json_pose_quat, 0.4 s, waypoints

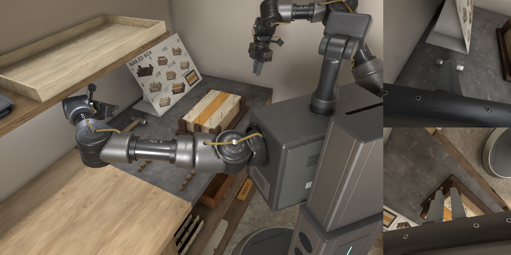R 564 -87 998, 8 6 -99, -99 -11 -9, 14. L 625 562 949, 63 -58 -51, -69 -72 -3, 0. Base. Camera -434 490 1589, 76 -19 -62, -30 -95 -9
{"right": {"position": [0.564, -0.087, 0.998], "rotation": [0.050, -0.746, 0.664, -0.008], "gripper": 0.014}, "left": {"position": [0.625, 0.562, 0.949], "rotation": [0.172, 0.803, -0.332, 0.464], "gripper": 0.000}, "base": [0.000, 0.000, 0.000]}

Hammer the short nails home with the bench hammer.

{"right": {"position": [0.561, -0.087, 1.001], "rotation": [0.052, -0.746, 0.663, -0.009]}, "left": {"position": [0.624, 0.557, 0.934], "rotation": [0.160, 0.822, -0.355, 0.416], "gripper": 0.046}}
